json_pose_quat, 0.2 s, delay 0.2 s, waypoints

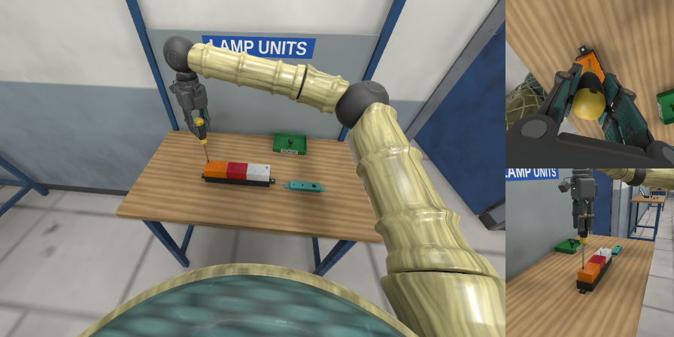R 674 254 261, 1 -1 -100, 73 -68 1, 32. Camera 129 8 656, 68 7 -73, 10 -99 0
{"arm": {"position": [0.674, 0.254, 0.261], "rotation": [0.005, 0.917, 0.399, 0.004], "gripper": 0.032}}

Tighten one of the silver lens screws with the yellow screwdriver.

{"arm": {"position": [0.674, 0.254, 0.253], "rotation": [0.002, 0.974, 0.226, 0.003], "gripper": 0.023}}
